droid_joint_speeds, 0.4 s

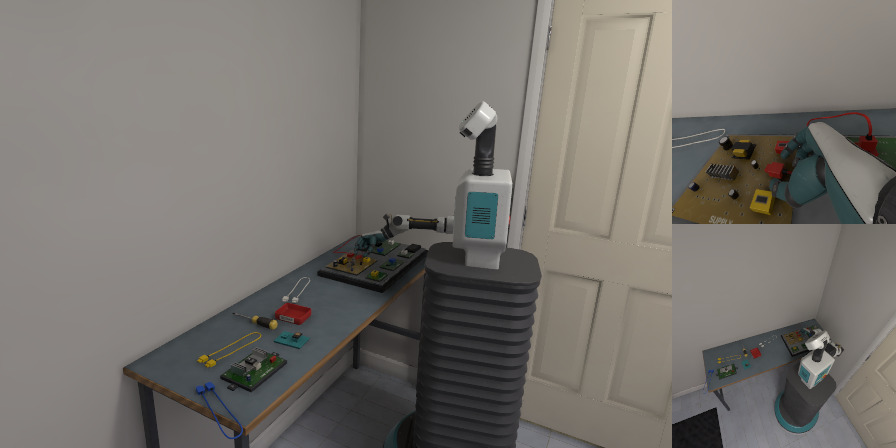R joints -3 47 95 75 -36 26, 491 -382 64, 27 68 -68, 93 -36 1, 19, tips 15 23 124, 15 71 125, 6 43 74, -10 41 66, -22 39 60. Torso joints 375. Base. Camera 13 1653 888, 27 -91 -31, -96 -28 1

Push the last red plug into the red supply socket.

[0.02, -0.04, -0.05, 0.04, 0.00, -0.09, 0.81, 0.001, 0.003, -0.001, 0.000, -0.005, 0.000, 0.000, 0.000, 0.000, 0.000, 0.000, 0.000, 0.000, 0.000, 0.000, 0.000, 0.000, 0.000, 0.000]
